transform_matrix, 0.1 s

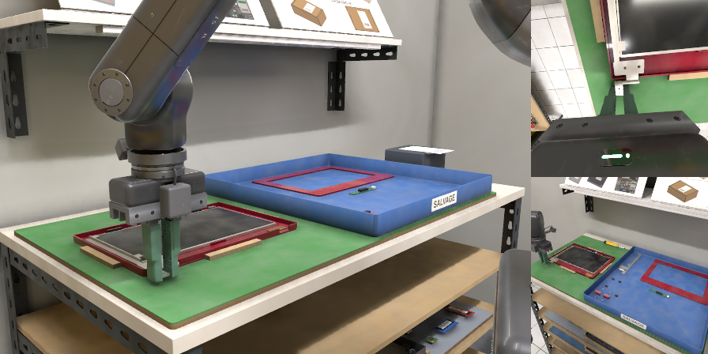R 555 37 825, 0 0 -100, -34 -94 0, 13. Base. Camera 179 532 1064, 42 -89 -20, -91 -42 0
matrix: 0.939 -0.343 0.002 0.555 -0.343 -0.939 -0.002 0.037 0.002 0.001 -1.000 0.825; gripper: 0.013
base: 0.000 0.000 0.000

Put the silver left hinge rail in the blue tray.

matrix: 0.939 -0.344 0.003 0.556 -0.344 -0.939 -0.001 0.037 0.003 0.000 -1.000 0.840; gripper: 0.000
